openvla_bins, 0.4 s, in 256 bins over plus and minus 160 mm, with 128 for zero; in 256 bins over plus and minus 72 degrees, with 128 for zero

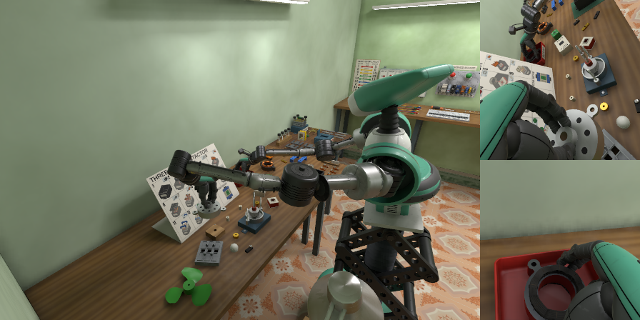R -7 84 1506, -38 87 32, -28 -44 86, 76, tips 17 5 124, 24 97 125, 6 94 125, -10 43 55, -22 42 50. L -108 144 892, 4 90 44, -38 42 -82, 17, tips 15 -30 124, 23 -62 125, 7 -63 126, -10 -42 56, -22 -42 51. Base. Camera 1578, -4 -90 -44

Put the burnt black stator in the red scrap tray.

128 128 128 128 128 128 241 127 120 128 127 130 128 128 131 128 128 126 134 128 127 132 128 128 128 128 128 128 5 128 128 128 128 128 128 128 128 128 128 128 128 128 128 128 128 128 128
